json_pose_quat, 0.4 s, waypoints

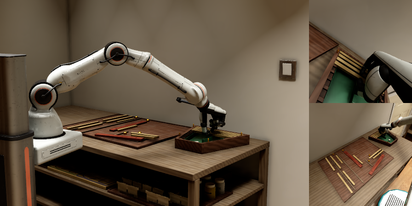R 680 -527 866, 17 -1 -99, 96 -22 17, 5, tips 24 48 154, 25 86 157, 9 62 97, -14 60 84, -31 56 76. Base. Camera -1354 -1314 1414, 86 47 -18, 48 -88 0
{"arm": {"position": [0.680, -0.527, 0.866], "rotation": [0.055, 0.780, 0.621, 0.064], "gripper": 0.005, "thumb": [0.024, 0.048, 0.154], "index": [0.025, 0.086, 0.157], "middle": [0.009, 0.062, 0.097], "ring": [-0.014, 0.060, 0.084], "little": [-0.031, 0.056, 0.076]}, "base": [0.000, 0.000, 0.000]}

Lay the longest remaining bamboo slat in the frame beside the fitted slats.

{"arm": {"position": [0.684, -0.520, 0.882], "rotation": [0.054, 0.788, 0.611, 0.059], "thumb": [0.024, 0.047, 0.154], "middle": [0.009, 0.062, 0.105], "ring": [-0.014, 0.057, 0.092], "little": [-0.030, 0.055, 0.084]}}
